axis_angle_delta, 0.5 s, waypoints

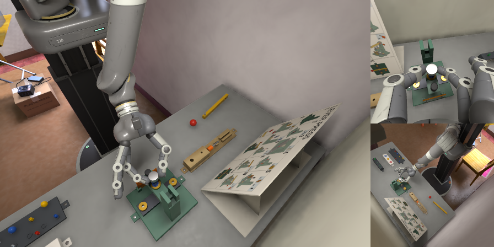R 613 -7 166, 79 -15 -59, -19 -98 0, 22, tips 0 -25 175, 30 95 176, 0 21 177, -30 94 176. Camera 860 -82 667, -51 39 -76, 61 79 0

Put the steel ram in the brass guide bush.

position: 0.1 0.0 -1.2; gripper: 0.8; thumb: 0.0 0.8 -0.3; index: 0.0 0.0 0.0; middle: 0.0 -1.2 -0.4; ring: 0.0 0.0 0.0
